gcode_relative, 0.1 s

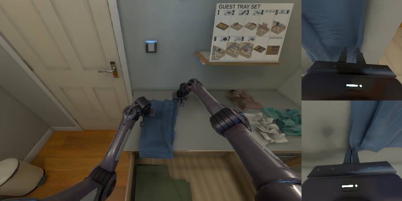R 764 -222 827, 43 0 -90, 0 100 -1, 2. L 572 26 850, 34 -6 -94, 20 98 1, 25. Base. Head 0 43. Camera 139 -1 1415, 73 0 -68, 0 -100 0

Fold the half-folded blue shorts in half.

T1 G91 G1 X0.0 Y0.0 Z0.0 A0.0 B0.0 C0.0 S0.0
T2 G91 G1 X12.7 Y-0.6 Z2.8 A-0.2 B-0.4 C0.3 S28.9
